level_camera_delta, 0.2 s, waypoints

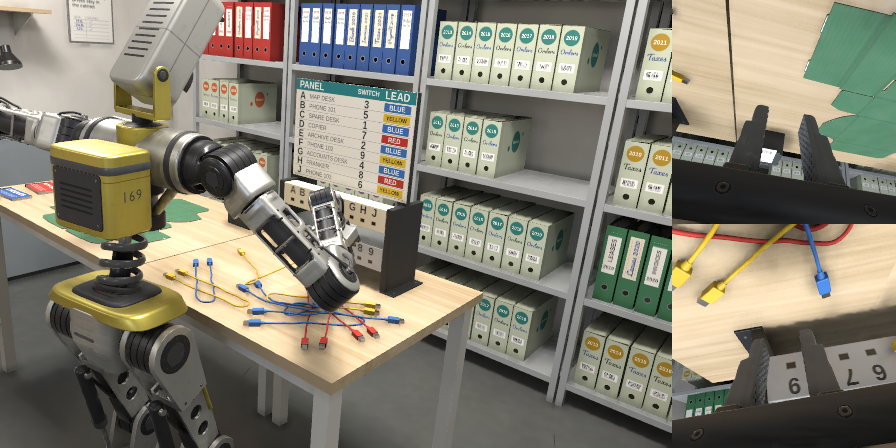R 60 536 1403, 32 85 43, -80 0 60, 29. L -545 462 1686, 32 87 38, -76 0 65, 29. Base. Camera 647, 2 30 95, 100 -7 0

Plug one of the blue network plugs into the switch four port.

R475517531499485501500 L500500500 B500500500
